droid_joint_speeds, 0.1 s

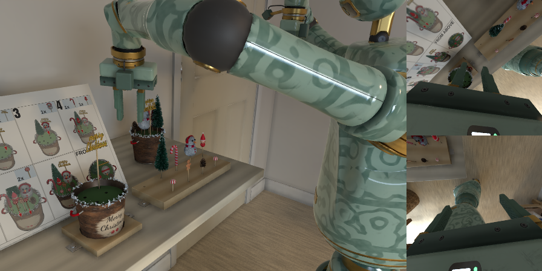R joints 131 56 -70 132 -98 140 -137, 278 -222 1172, 0 0 -100, -17 -99 0, 110. L joints 124 29 -108 76 144 -97 -3, 591 162 1074, 8 -14 -99, -97 -25 -4, 34. Torso joints 280. Camera 240 799 1289, 25 -91 -34, -96 -29 5

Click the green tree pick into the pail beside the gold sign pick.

[0.02, 0.00, 0.01, -0.01, 0.00, 0.02, -0.01, 0.00, 0.22, -0.08, -0.32, 0.43, -0.19, 0.62, 0.74, 0.58, -0.005]
